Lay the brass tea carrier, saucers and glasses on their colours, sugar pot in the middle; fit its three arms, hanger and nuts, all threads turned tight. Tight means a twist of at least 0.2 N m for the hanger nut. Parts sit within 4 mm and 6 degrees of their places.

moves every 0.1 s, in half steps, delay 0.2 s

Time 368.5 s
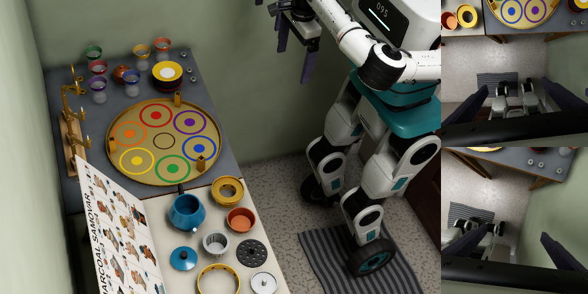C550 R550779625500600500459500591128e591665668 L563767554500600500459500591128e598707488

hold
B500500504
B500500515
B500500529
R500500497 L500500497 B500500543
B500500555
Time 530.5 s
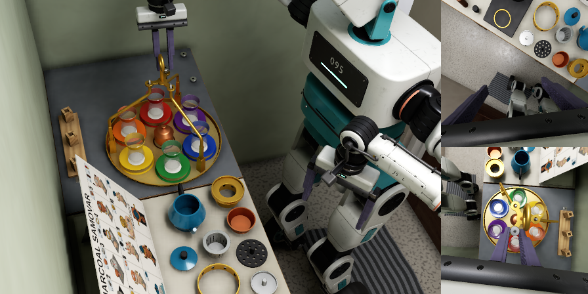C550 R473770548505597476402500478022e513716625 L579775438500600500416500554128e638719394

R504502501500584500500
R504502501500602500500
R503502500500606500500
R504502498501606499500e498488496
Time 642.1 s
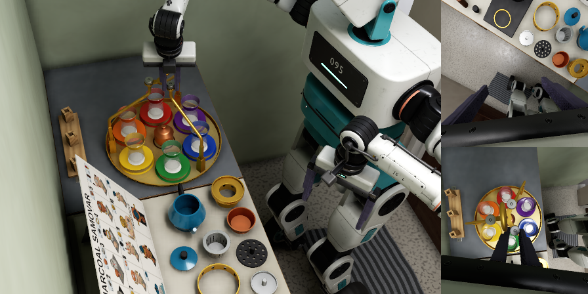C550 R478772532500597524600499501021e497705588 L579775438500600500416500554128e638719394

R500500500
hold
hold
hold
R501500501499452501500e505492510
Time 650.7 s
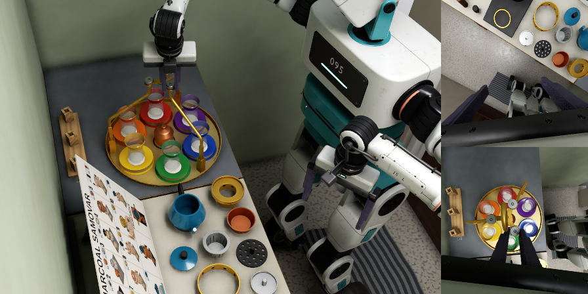C550 R478772531500597523600499505022e498704589 L579775438500600500416500554128e638719394

hold
R500500500500502500510
R500500500500502500506
hold
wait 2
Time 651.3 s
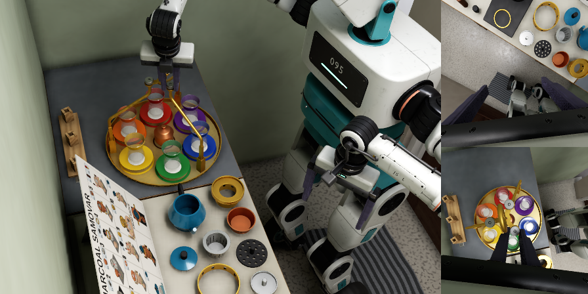C550 R478772531501597523600499496022e497705588 L579775438500600500416500554128e638719394

hold
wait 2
R501494496e503488494
R501484487e507476487
R502466477e509466476
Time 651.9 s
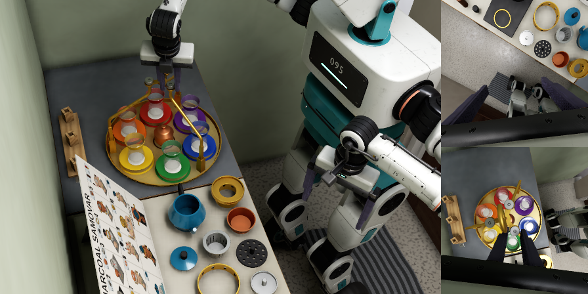C550 R478772531502597523600499496028e497705588 L579775438500600500416500554128e638719394

R505450469500500500540e513458468
R510438463500500500540e521446460
R513434463500500500540e524448460
R512446470500500500540e522458468
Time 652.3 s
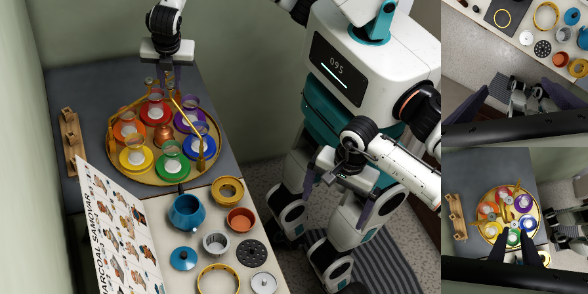C550 R479763526502597523600499496031e501694581 L579775438500600500416500554128e638719394

R508466480500500500540e518466478
R503486491500500500540
R500496497500500500525
hold
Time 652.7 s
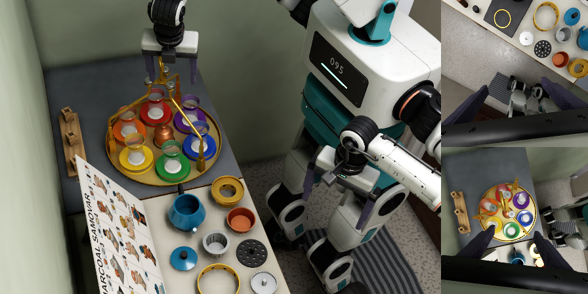C550 R481753520502597523600499496103e504688576 L579775438500600500416500554128e638719394

hold
hold
hold
hold
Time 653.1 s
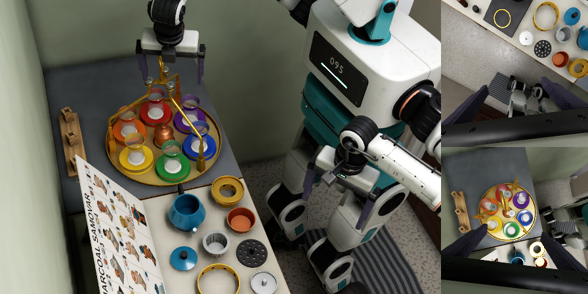C550 R481753520502597523600499496128e504687575 L579775438500600500416500554128e638719394

hold
hold
hold
hold
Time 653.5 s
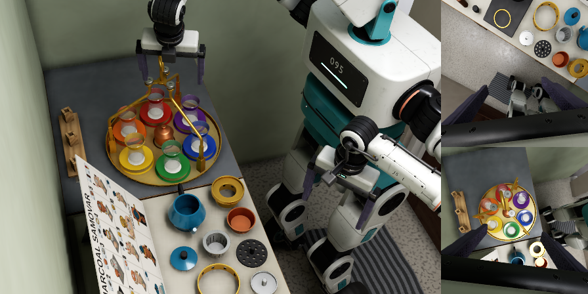C550 R481753520502597523600499496128e504687575 L579775438500600500416500554128e638719394

hold
hold
hold
hold
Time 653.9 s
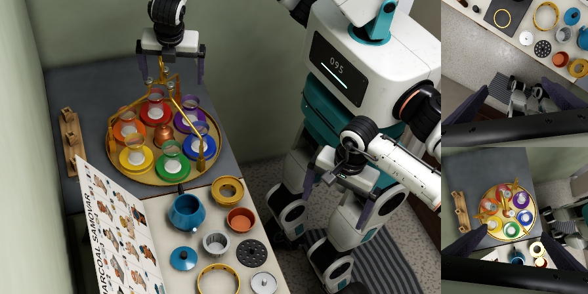C550 R481753520502597523600499496128e504687575 L579775438500600500416500554128e638719394

done
